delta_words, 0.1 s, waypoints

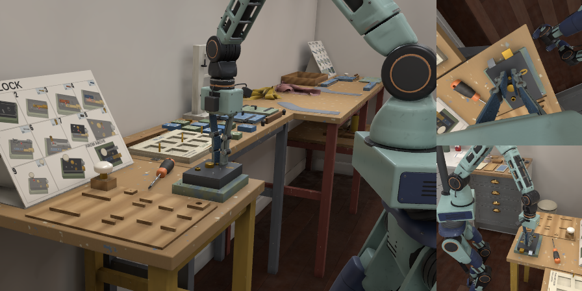R 17 362 1302, 1 100 0, 78 -1 -62, 13. Base. Camera 429, 1 25 97, 100 -4 0

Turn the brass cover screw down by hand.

R left 2 away 1 ccw 17 B500500500
